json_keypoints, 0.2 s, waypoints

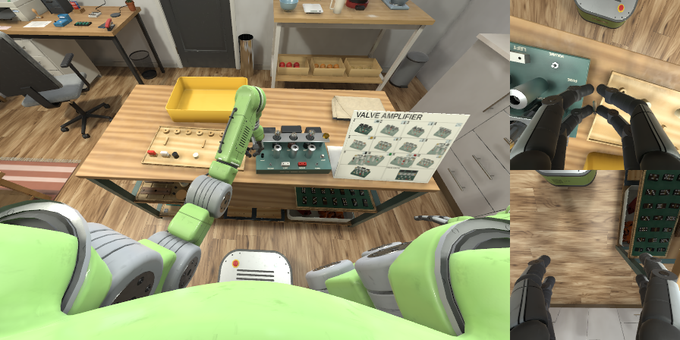R 217 -594 868, 0 0 -100, 100 3 0, 126, tips 18 -74 147, 18 74 147, -18 74 147, -18 -74 147. L 546 36 892, -1 1 -100, -23 97 1, 3, tips 18 9 147, 18 -10 146, -18 -10 147, -18 10 147. Base. Camera 101 1 1477, 52 2 -86, 4 -100 0
{"right": {"points": [217.5, -594.0, 988.4, 144.4, -596.5, 868.4, 290.4, -591.9, 868.3], "thumb": [18.4, -73.9, 146.7], "index": [18.4, 73.7, 146.7], "middle": [-18.4, 73.7, 146.7], "ring": [-18.4, -73.7, 146.7]}, "left": {"points": [547.0, 34.6, 1012.1, 543.5, 46.7, 892.2, 548.7, 24.4, 892.0], "thumb": [18.4, 9.4, 146.8], "index": [18.4, -9.5, 146.2], "middle": [-18.4, -9.8, 146.5], "ring": [-18.4, 10.2, 146.8]}, "base": [0.0, 0.0, 0.000]}

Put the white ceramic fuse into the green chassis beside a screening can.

{"right": {"points": [217.5, -594.1, 988.3, 144.5, -596.5, 868.3, 290.5, -592.0, 868.2], "index": [18.4, 73.6, 146.7], "middle": [-18.4, 73.6, 146.7], "ring": [-18.4, -73.6, 146.7]}, "left": {"points": [546.4, 22.4, 1011.4, 544.8, 35.1, 891.5, 546.4, 11.9, 891.3], "thumb": [18.4, 9.6, 146.9], "index": [18.4, -10.3, 146.6], "middle": [-18.4, -8.2, 145.9], "ring": [-18.4, 8.5, 146.3]}}
